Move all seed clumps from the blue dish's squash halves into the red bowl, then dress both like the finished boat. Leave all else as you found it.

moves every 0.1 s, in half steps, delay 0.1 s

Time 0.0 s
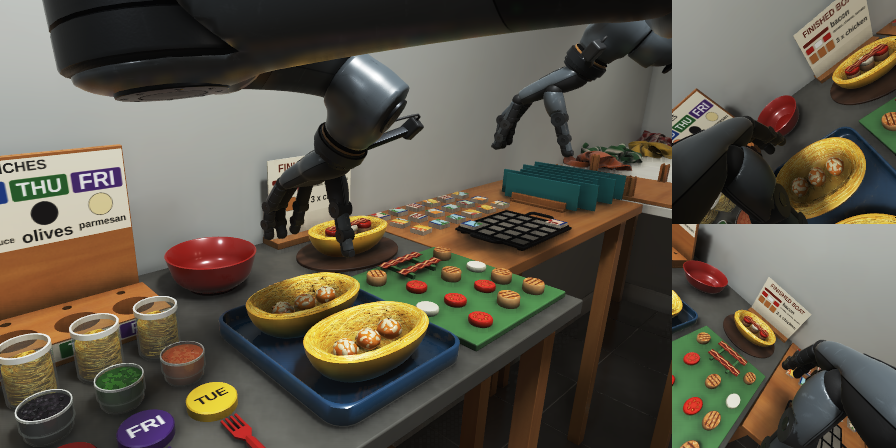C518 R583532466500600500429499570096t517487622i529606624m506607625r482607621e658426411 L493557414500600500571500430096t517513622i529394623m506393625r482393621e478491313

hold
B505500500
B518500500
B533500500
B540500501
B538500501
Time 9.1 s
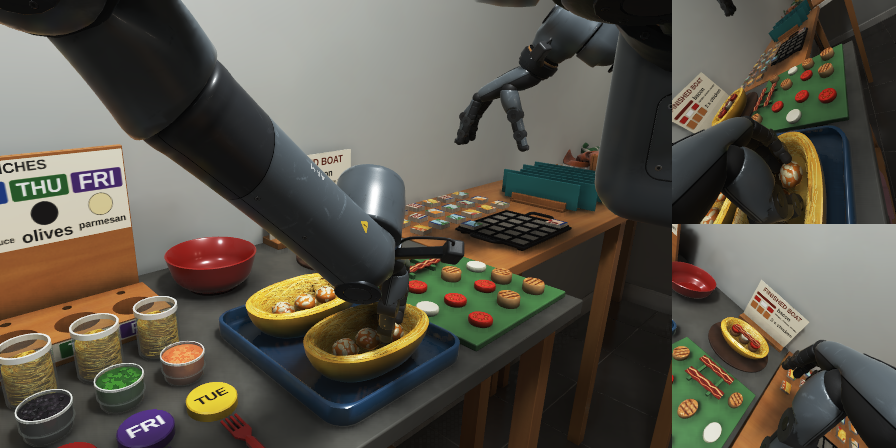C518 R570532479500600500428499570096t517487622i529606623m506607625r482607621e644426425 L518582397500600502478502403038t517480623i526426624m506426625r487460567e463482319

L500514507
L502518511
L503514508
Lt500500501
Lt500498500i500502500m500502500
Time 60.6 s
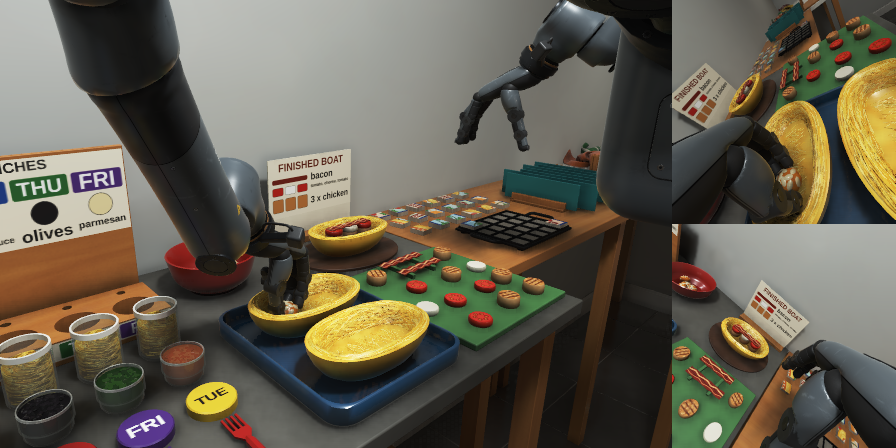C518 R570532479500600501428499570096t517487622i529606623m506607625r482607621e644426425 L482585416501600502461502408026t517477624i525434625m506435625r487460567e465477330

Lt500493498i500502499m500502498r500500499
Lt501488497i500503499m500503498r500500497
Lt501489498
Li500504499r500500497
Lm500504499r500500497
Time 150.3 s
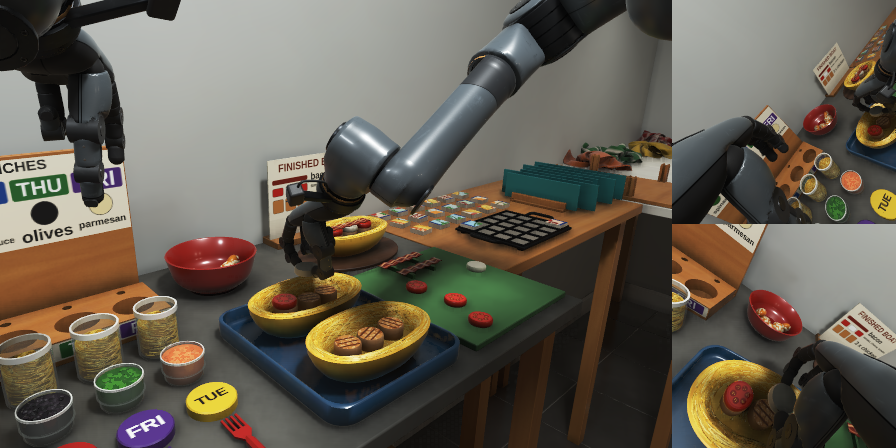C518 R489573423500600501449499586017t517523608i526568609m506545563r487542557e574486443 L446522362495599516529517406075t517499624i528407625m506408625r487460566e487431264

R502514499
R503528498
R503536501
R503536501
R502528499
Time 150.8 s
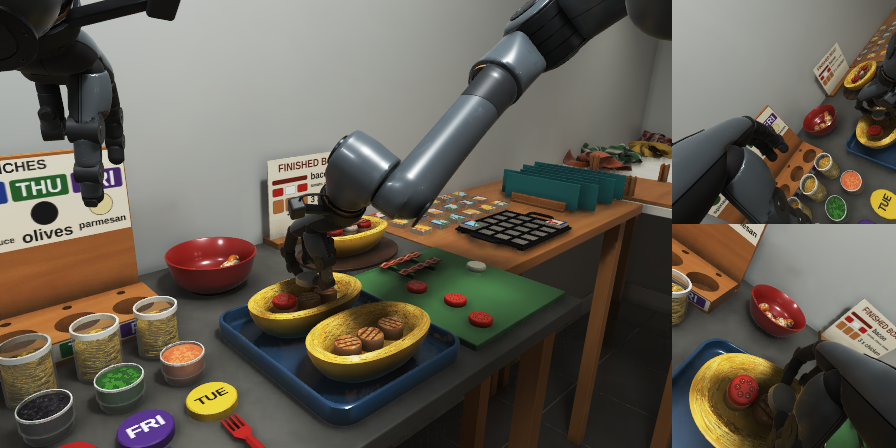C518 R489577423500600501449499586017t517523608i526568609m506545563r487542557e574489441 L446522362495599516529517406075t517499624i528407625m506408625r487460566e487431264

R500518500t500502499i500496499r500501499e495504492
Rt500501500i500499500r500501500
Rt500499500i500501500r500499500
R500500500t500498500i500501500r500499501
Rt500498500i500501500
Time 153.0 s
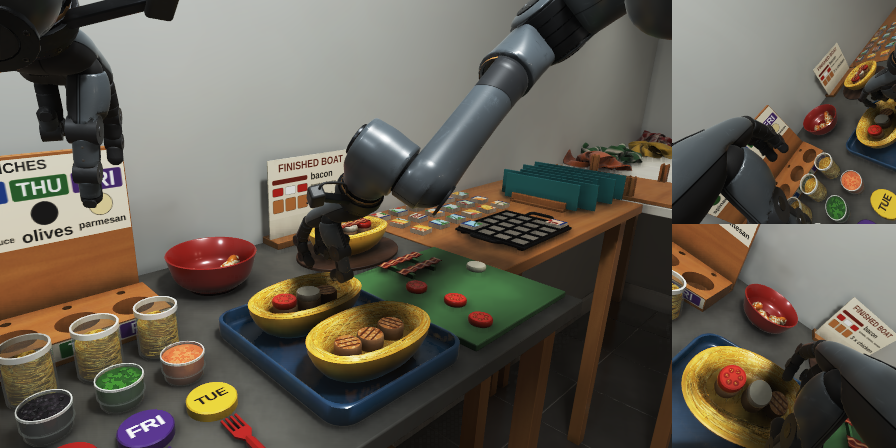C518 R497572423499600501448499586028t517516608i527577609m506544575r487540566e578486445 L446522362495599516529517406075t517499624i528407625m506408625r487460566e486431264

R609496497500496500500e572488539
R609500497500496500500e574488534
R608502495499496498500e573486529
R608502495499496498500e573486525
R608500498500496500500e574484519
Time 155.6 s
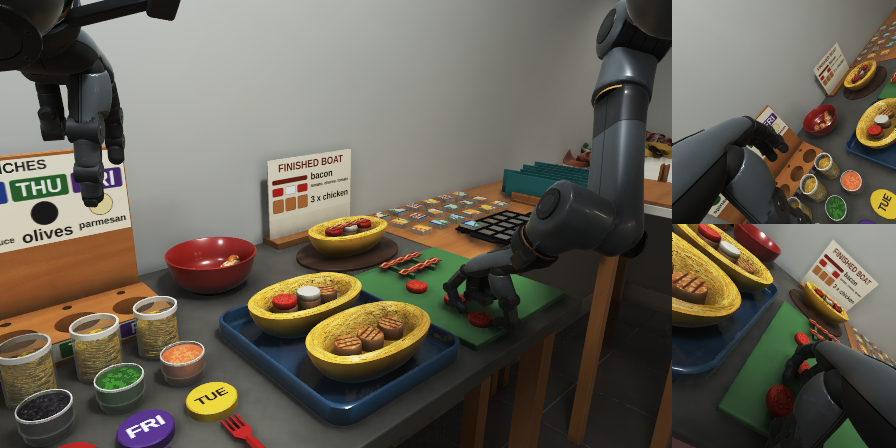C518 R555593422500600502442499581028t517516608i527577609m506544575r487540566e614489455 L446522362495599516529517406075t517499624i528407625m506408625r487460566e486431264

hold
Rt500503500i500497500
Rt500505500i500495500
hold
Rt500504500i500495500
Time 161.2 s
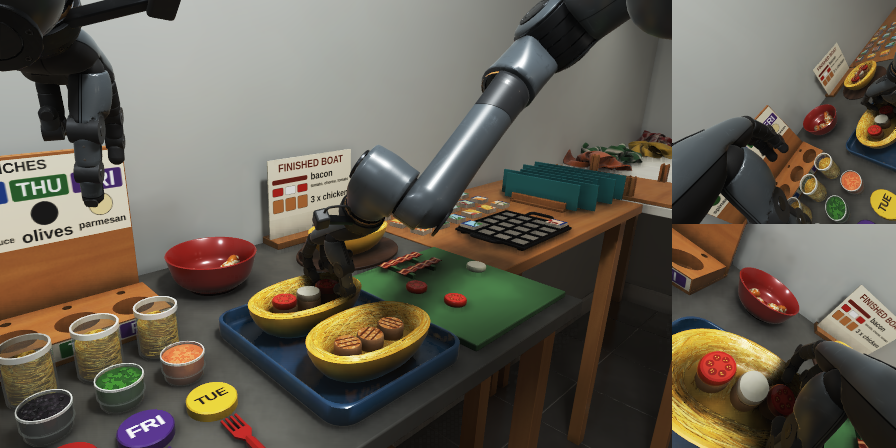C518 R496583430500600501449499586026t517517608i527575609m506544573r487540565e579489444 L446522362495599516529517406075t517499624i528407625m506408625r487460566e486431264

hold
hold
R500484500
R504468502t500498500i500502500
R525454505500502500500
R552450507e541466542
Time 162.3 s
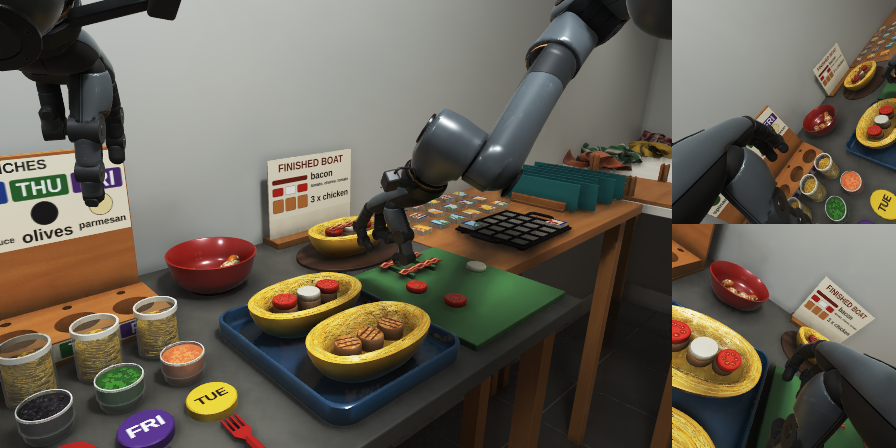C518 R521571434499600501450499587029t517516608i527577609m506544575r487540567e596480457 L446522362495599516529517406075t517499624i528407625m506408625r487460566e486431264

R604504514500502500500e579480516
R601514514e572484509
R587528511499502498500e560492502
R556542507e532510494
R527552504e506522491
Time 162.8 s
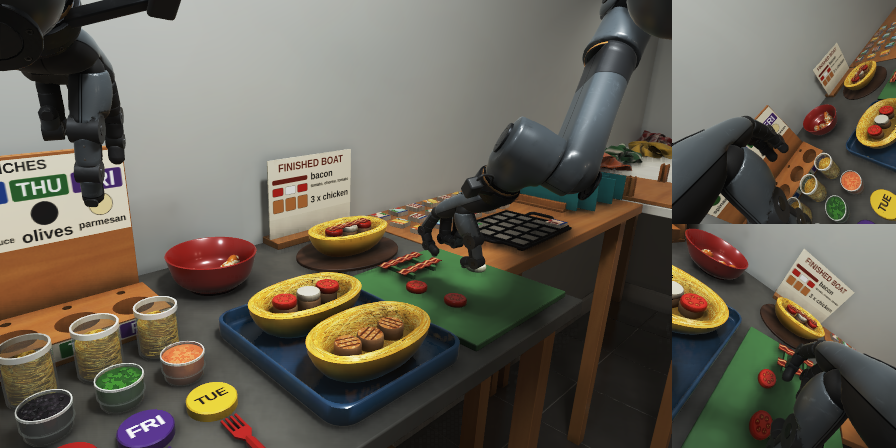C518 R547575438500600501452499588029t517516608i527577609m506544575r487540567e617476461 L446522362495599516529517406075t517499624i528407625m506408625r487460566e486431264

R508544502e495522492
R502528499
R500514500
hold
hold
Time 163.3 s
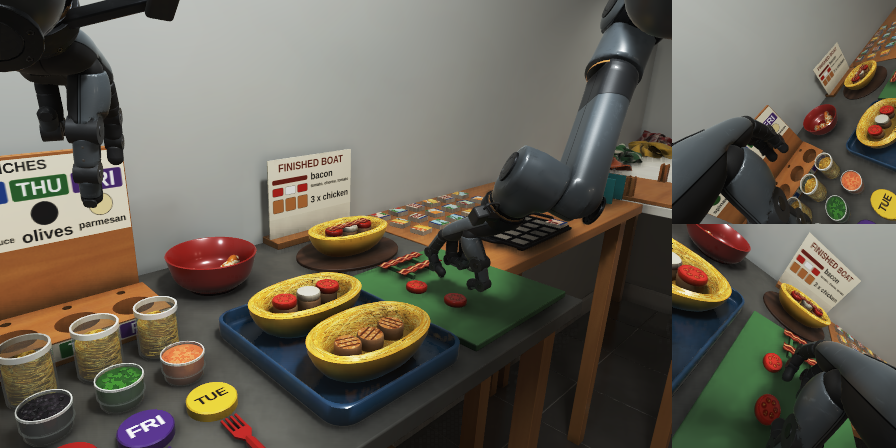C518 R549584438500600501451499587029t517516608i527577609m506544575r487540567e617480459 L446522362495599516529517406075t517499624i528407625m506408625r487460566e486431264

hold
R501514502
R501528502
R500534500
R500534500501500502500
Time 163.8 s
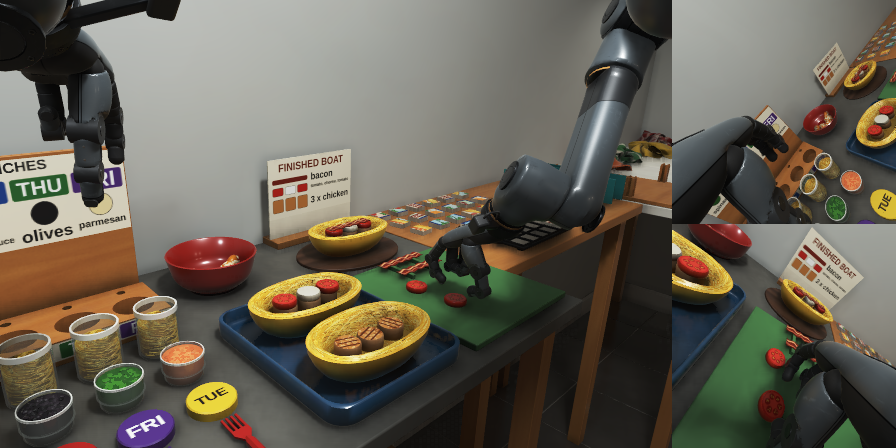C518 R549588438500600501452499588029t517516608i527577609m506544575r487540567e617482458 L446522362495599516529517406075t517499624i528407625m506408625r487460566e486431264

R503526501e491514494
R502518499
hold
R500502500
Rt501503500i500497500
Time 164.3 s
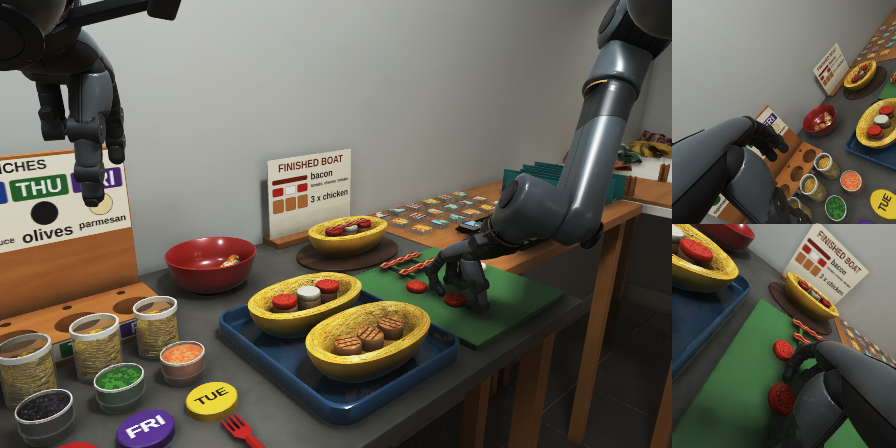C518 R549593438499600501452498588028t517516608i527577609m506544575r487540567e615486456 L446522362495599516529517406075t517499624i528407625m506408625r487460566e486431264

Rt501505500i500495500
Ri499495500
Rt500504500i500495500
Ri500495500
Rt500502500i500495500
Rt500499499i500498499
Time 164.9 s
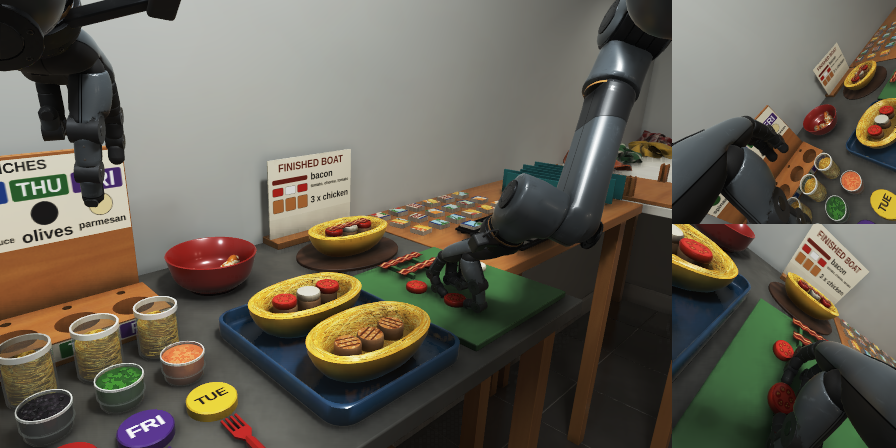C518 R549593438499600501452498588020t517521608i526570609m506544575r487540567e615486456 L446522362495599516529517406075t517499624i528407625m506408625r487460566e486431264

Rt501502499i500497498m500500497r500500498
Rr500500497
Rt501506499i500496499m500500497r500500497
Rt500505499i500495499m500500497r500500497
Rm500500497r500500497
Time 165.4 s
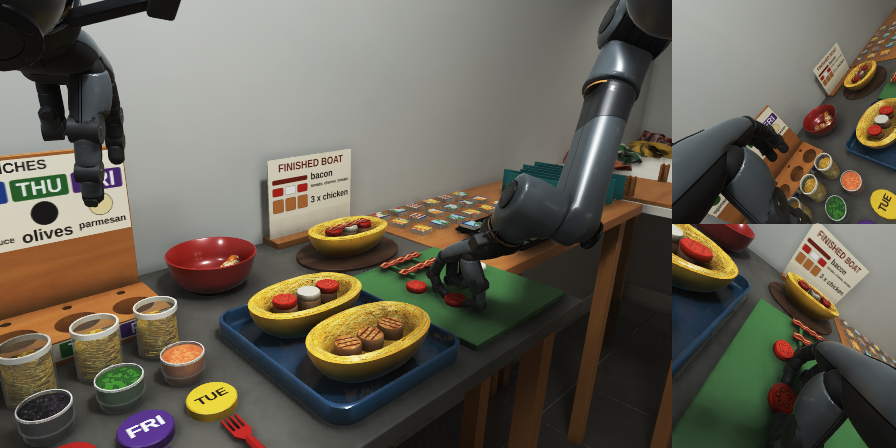C518 R549593438499600501452498588018t518522608i526569608m506544572r487540564e615486456 L446522362495599516529517406075t517499624i528407625m506408625r487460566e486431264

Rm500500497r500500497
R500498500m500500497r500500497
R500486500
R499472503m500500497r500501497
R501448502
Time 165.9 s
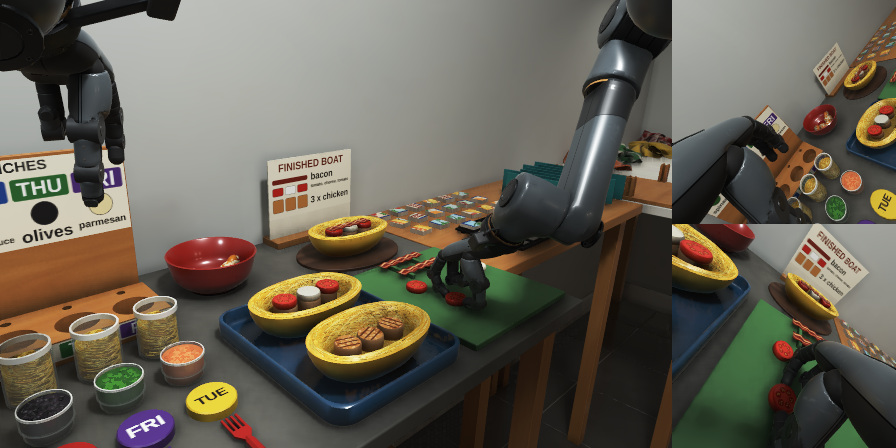C518 R549592438499600501452498587016t517523608i526567609m506544567r487540560e615485457 L446522362495599516529517406075t517499624i528407625m506408625r487460566e486431264

R498428497i500496499m500500497e515458519
R486422485m500501498r500501499e502460518
R472428471t501504499i500494499e488476510
R454452454e462502500
R437478438500498500500e439528489
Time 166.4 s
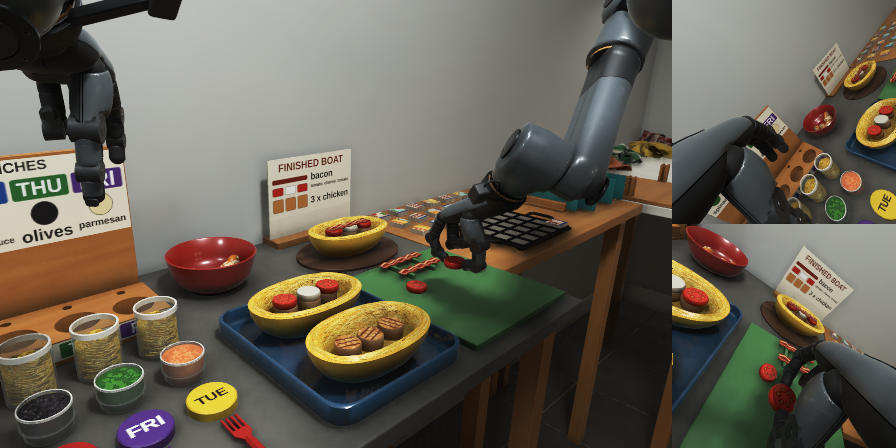C518 R546574435499600501452498587016t517524608i526567609m506545564r487542557e617476460 L446522362495599516529517406075t517499624i528407625m506408625r487460566e487431264

R430492431e426538481
R427498430500498500500e423540473
R430500431500496500500e427538468
R432500430e429536462
R433498432500498500500e430534457
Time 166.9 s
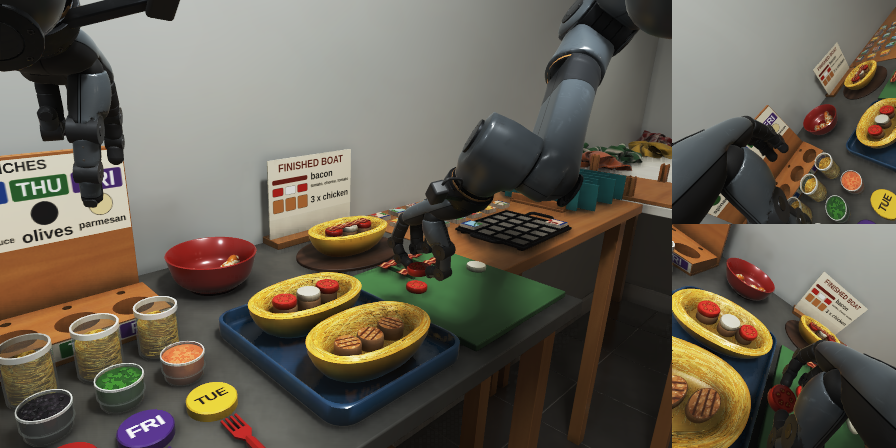C518 R528571417499600501450499586015t517524608i526566609m506545564r487542557e598486454 L446522362495599516529517406075t517499624i528407625m506408625r487460566e486431264

R431498433e432530453
R433500436500498500500e436524451
R438502440e443520451
R448502448e454516454
R461504458e466512462
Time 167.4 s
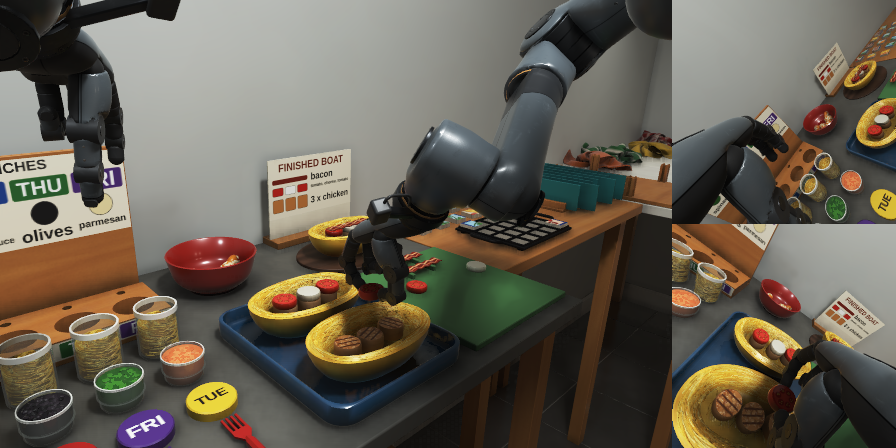C518 R510571398500600501448499586015t517524608i526566609m506545564r487542557e579494441 L446522362495599516529517406075t517499624i528407625m506408625r487460566e487431264

R476508473
R487510487
R494506494
hold
hold
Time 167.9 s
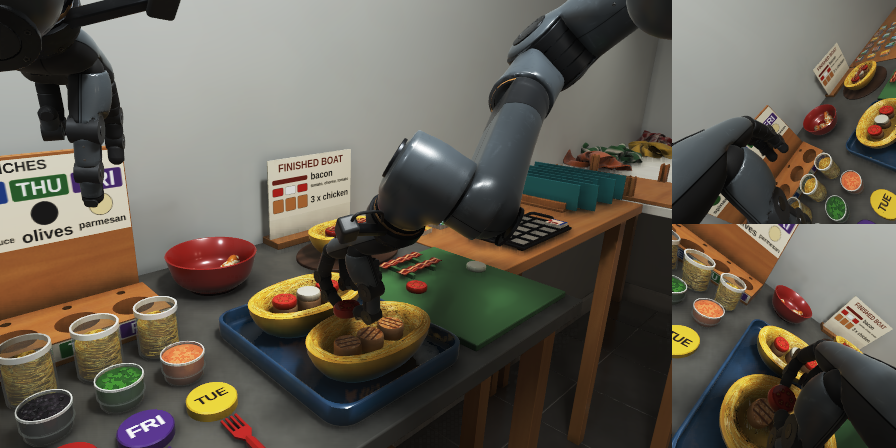C518 R503573391500600501448499586015t517524608i526566609m506545564r487542557e574496434 L446522362495599516529517406075t517499624i528407625m506408625r487460566e486431264

hold
R501514502498498501500
R501528502
R502536503500498500500
R501536502
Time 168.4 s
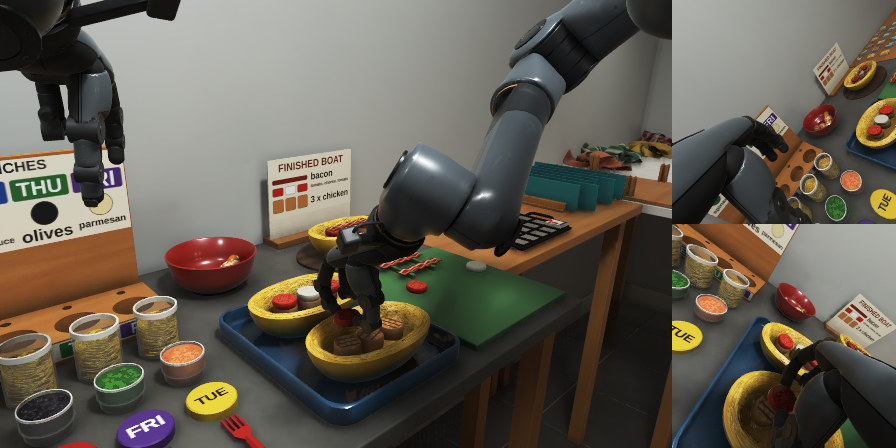C518 R503577391499600500448499585015t517524608i526566609m506545564r487542557e574497433 L446522362495599516529517406075t517499624i528407625m506408625r487460566e486431264

R500526500
R501516497t500503499i500497498r500501500
R500508500t500501500i500499500
R500504500t500499500i500501500r500499500
Rt500498500i500501500r500499500e494494502
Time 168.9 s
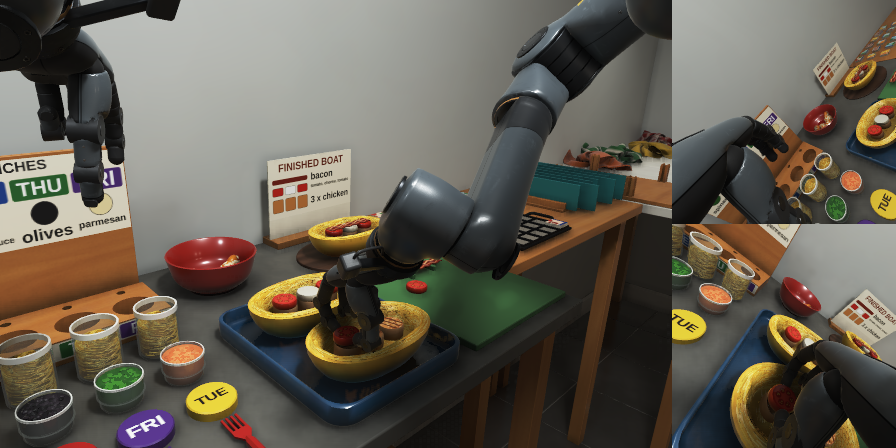C518 R503582392499600501447499585015t517524608i526567609m506545564r486543557e575499431 L446522362495599516529517406075t517499624i528407625m506408625r487460566e486431264

Rt500497500i500501500
Rt500497500i500502500
Rt501494500i501507499m500500502r500500502
Ri501507500m500499505r500499505
Rt500497500m500498507r500498506
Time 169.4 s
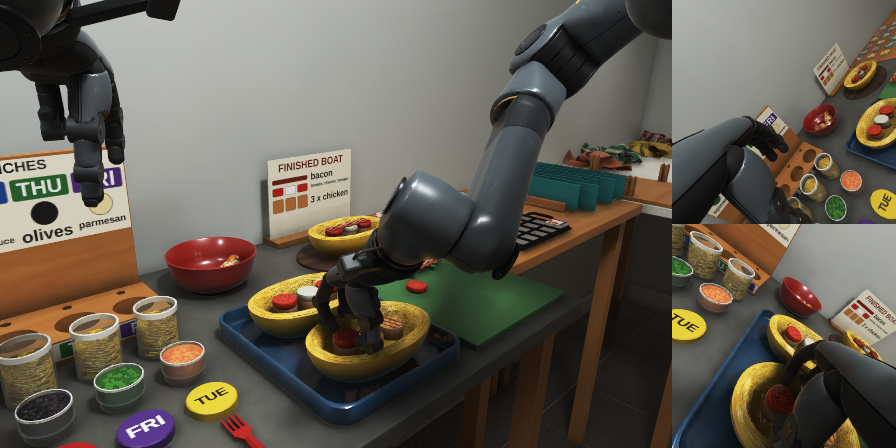C518 R503583391499600501447499585024t517518608i526572609m506545565r487541558e574499431 L446522362495599516529517406075t517499624i528407625m506408625r487460566e486431264

Ri500502500m500499507r500499506
Rt500501500m500500506r500500505
hold
hold
R500486500m500500501r500500501
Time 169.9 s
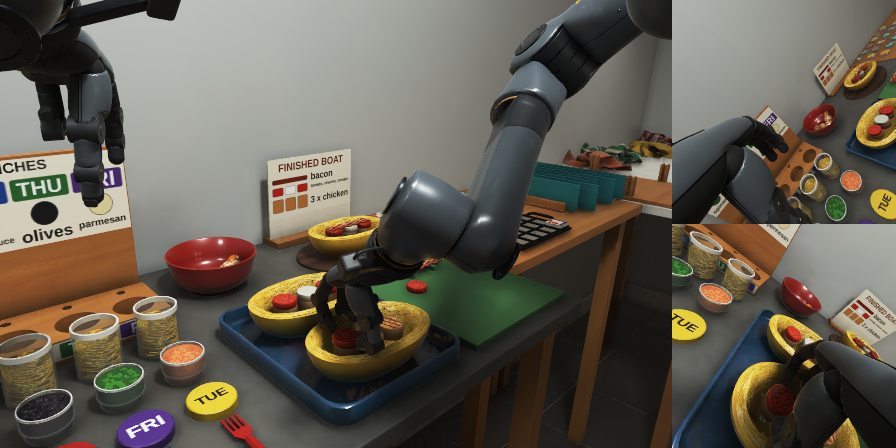C518 R503583391499600501447499585026t517517608i527575609m506544574r487540566e574499431 L446522362495599516529517406075t517499624i528407625m506408625r487460566e487431264

R502470503t500498500i500502500
R514456517
R529448534
R545460556e540468560
R558482572e554466563
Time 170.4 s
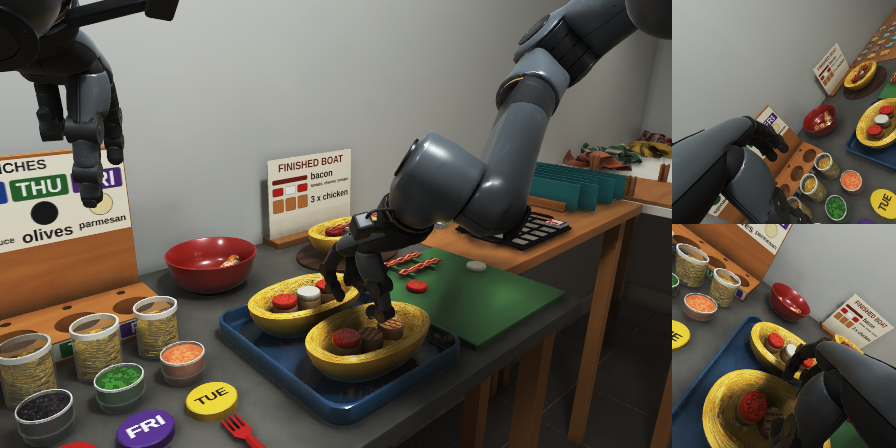C518 R507572397499600501447499585028t517516608i527577609m506544575r487540567e577495438 L446522362495599516529517406075t517499624i528407625m506408625r487460566e487431264

R562496579e564468559
R563500581e568468554
R564500578e571464547
R563500576e571462540
R564502578e572460535
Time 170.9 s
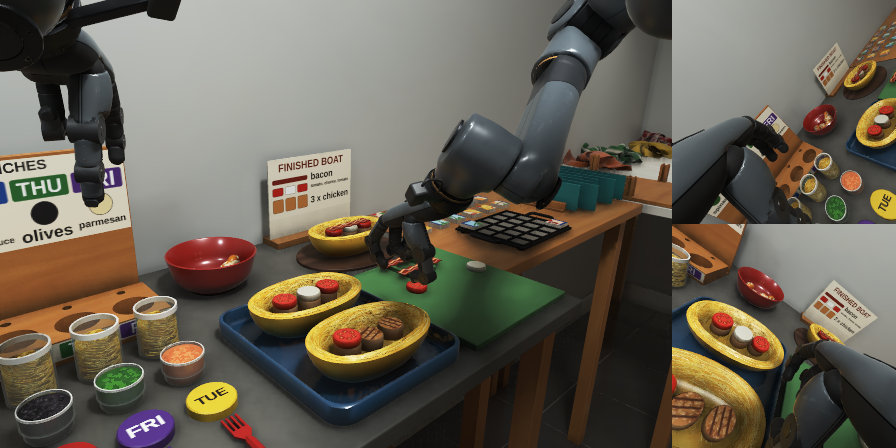C518 R524571419499600501447499585028t517516608i527577609m506544575r487540567e595486454 L446522362495599516529517406075t517499624i528407625m506408625r487460566e486431264

R562502579e572458530
R563500581e573456525
R562500579e573456518
R562500579e570454513
R561500577e565456506
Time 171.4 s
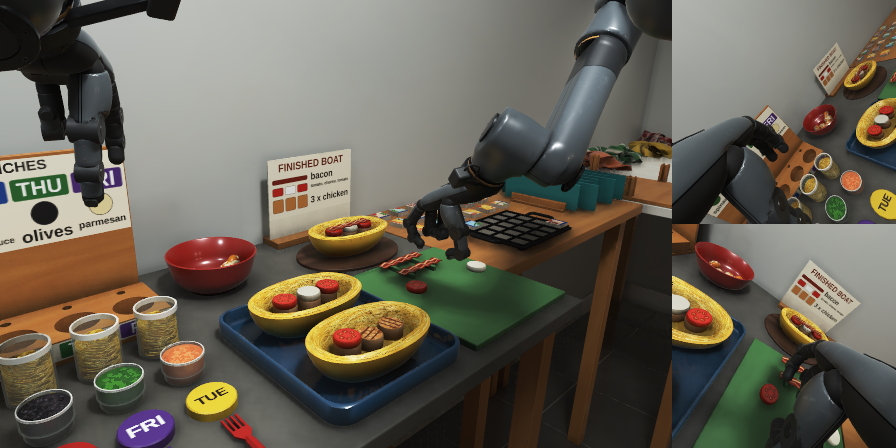C518 R541571441499600501447499585028t517516608i527577609m506544575r487540567e615474461 L446522362495599516529517406075t517499624i528407625m506408625r487460566e487431264

R562500579e565456501
R565502580e560458497
R565502580e553460494
R561504577
R558516572
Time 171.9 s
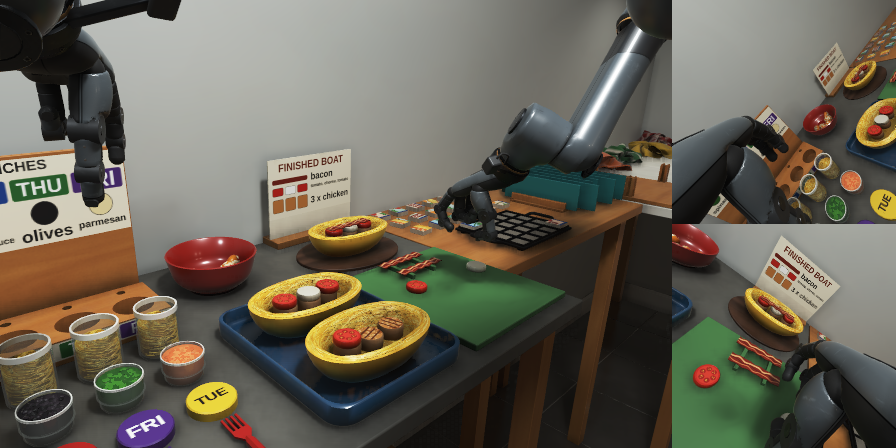C518 R558572463499600501447499585028t517516608i527577609m506544575r487540567e632462462 L446522362495599516529517406075t517499624i528407625m506408625r487460566e486431264

R550530563
R529542538
R512548516
R503540505
R500526500e487516501
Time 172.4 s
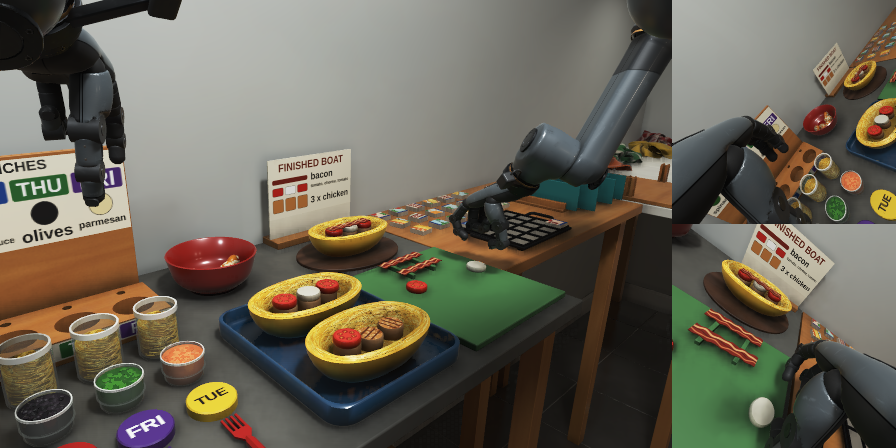C518 R567581474499600501447499585028t517516608i527577609m506544575r487540567e637463460 L446522362495599516529517406075t517499624i528407625m506408625r487460566e486431264

R499512498
hold
hold
hold
R499512498
R500526496500502500500
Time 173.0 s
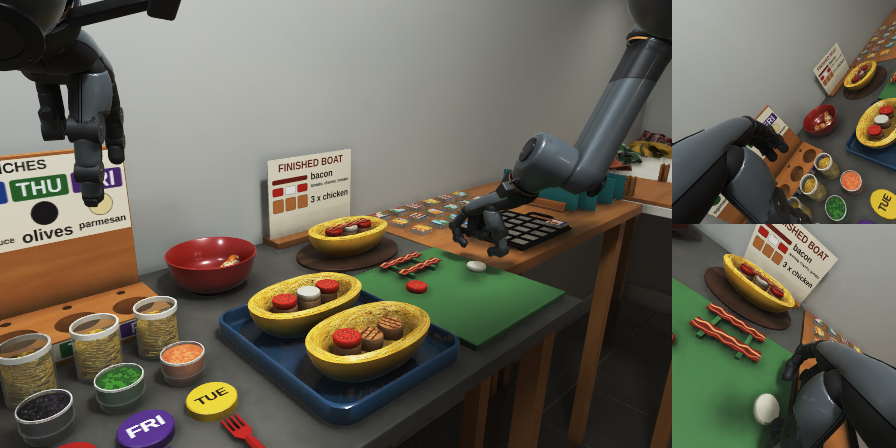C518 R567584474499600501447499585028t517516608i527577609m506544575r487540567e635466460 L446522362495599516529517406075t517499624i528407625m506408625r487460566e486431264

R500532496
R501532497
R502526499
R502518499
hold
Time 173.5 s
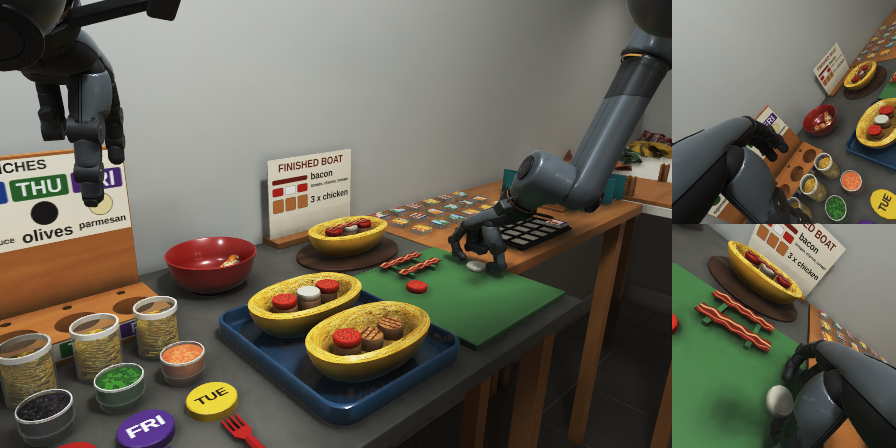C518 R567592473499600501448499585028t517516608i527577609m506544575r487540567e633472459 L446522362495599516529517406075t517499624i528407625m506408625r487460566e486431264

hold
Rt500503500i500497500
Rt500505500i500495500
hold
R500500500t500504500i500495500
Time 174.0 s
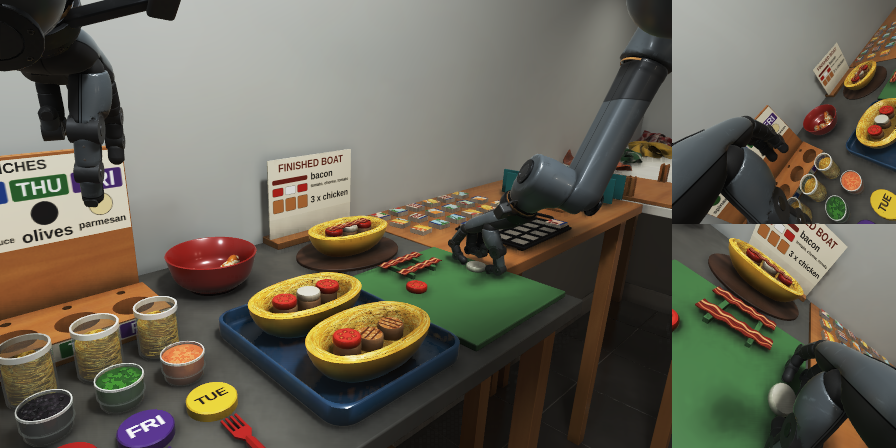C518 R567593474499600501448499585025t517518608i526574609m506544575r487540567e633473459 L446522362495599516529517406075t517499624i528407625m506408625r487460566e486431264

Ri500495500
Rt500502500i500495500
Rt500499499i500499499
Rt500501499i500498499m500500498r500500498
Rt500503499i500497499m500500497r500500497
